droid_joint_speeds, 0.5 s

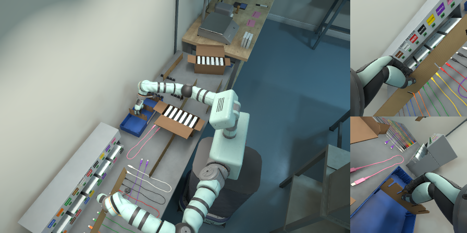R joints 73 37 -38 55 119 -92 -28, 632 -142 98, 2 2 -100, 21 98 3, 0, tips 13 34 104, 20 45 105, 5 46 105. L joints 63 102 -47 91 120 -69 23, 516 483 242, 0 0 -100, -99 10 0, 0, tips 13 -34 104, 20 -46 106, 6 -44 106. Torso joints 236. Base. Camera 156 661 1348, 15 -56 -81, -95 -31 3

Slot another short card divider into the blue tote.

[-0.05, -0.04, 0.00, -0.04, -0.05, 0.05, -0.08, 1.00, 0.000, 0.000, 0.000, 0.000, 0.000, 0.000, -0.001, -0.002, -0.002, 0.00, 0.00, 0.00, 0.00, 0.00, 0.00, 0.00, 1.00, 0.000, 0.000, 0.000, 0.000, 0.000, 0.000, 0.000, 0.000, 0.000, 0.000, 0.000, 0.000, 0.000]
